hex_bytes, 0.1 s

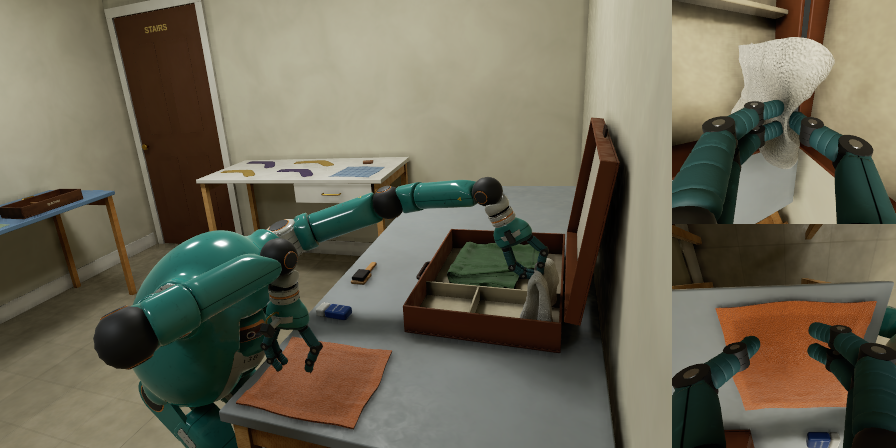R -146 576 866, -1 100 -1, -92 0 38, 46, tips 0 -32 145, 12 31 146, -12 31 147. L 439 548 1124, 44 88 -19, 80 -48 -36, 2, tips 0 12 144, 12 -8 145, -12 -7 145. Base. Camera 1506, -3 31 95, 99 10 0

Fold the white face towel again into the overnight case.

800800800800800800A1D8008008008008008008008008008067DA862800800800FFF800800800800800800800800800800800800
